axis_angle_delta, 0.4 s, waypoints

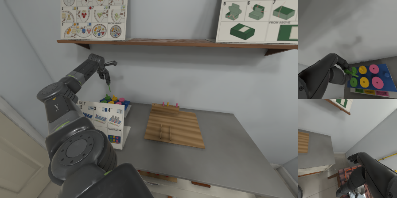R 350 -232 588, 0 0 -100, 100 0 0, 96, tips 15 -12 123, 21 106 124, 4 106 125, -13 107 122, -28 104 102. L 256 838 304, 0 0 -100, -42 -91 0, 5, tips 14 -37 125, 25 -56 126, 6 -57 125, -10 -41 64, -21 -39 58. Base. Head 50 35. Camera 45 70 661, 52 63 -58, 77 -64 0

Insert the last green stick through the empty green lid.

right position: 0.0 0.0 0.0; rotation: 0.72 0.68 -0.12 0.1
left position: -6.8 6.2 -1.1; rotation: 0.00 0.01 1.00 10.2; gripper: 0.0; thumb: 0.1 -0.6 -0.1; index: -0.1 0.5 -0.2; middle: 0.0 0.2 -0.1; ring: 0.0 0.0 0.0; little: 0.0 0.0 0.0
base: 0.0 0.0 0.0
